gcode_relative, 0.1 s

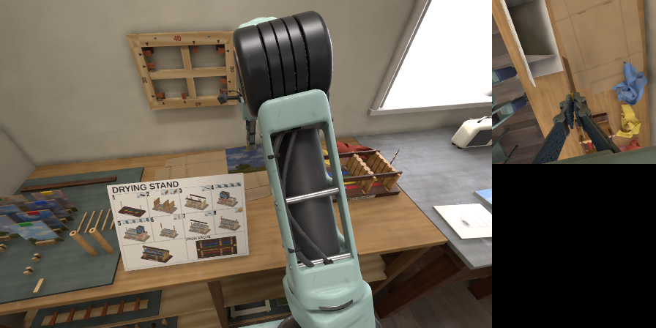R 580 18 312, 0 -3 -100, 100 1 0, 3. Base. Camera 3 123 746, 74 -11 -67, -15 -99 0

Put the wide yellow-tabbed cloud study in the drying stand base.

G91 G1 X0.0 Y0.0 Z0.0 A0.0 B0.0 C0.0 S0.0
M100 (base) 0.0 -8.0 0.1
